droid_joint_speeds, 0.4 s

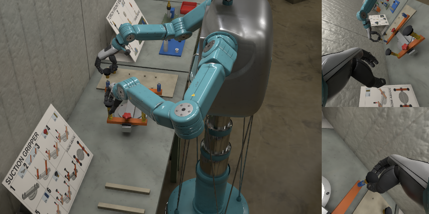R joints 40 18 -43 86 20 -71 29, 552 -118 1018, 1 0 -100, 98 19 0, 32, tips 15 22 124, 24 69 125, 7 69 125. L joints 43 77 -56 123 76 -33 -32, 429 260 1122, 42 2 -91, -36 92 -15, 52, tips 16 -13 125, 24 -80 125, 6 -80 125. Torso joints 483. Base. Camera 20 1511 2167, 13 -77 -63, -99 -17 1

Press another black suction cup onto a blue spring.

[-0.02, -0.02, -0.01, -0.11, -0.02, 0.11, -0.02, 0.83, 0.001, 0.006, 0.000, -0.001, -0.004, 0.000, 0.001, -0.005, 0.002, 0.00, 0.00, 0.00, 0.00, 0.00, 0.00, 0.00, 0.46, 0.000, 0.000, 0.000, 0.000, 0.000, 0.000, 0.000, 0.000, 0.000, 0.000, 0.000, 0.000, 0.000]
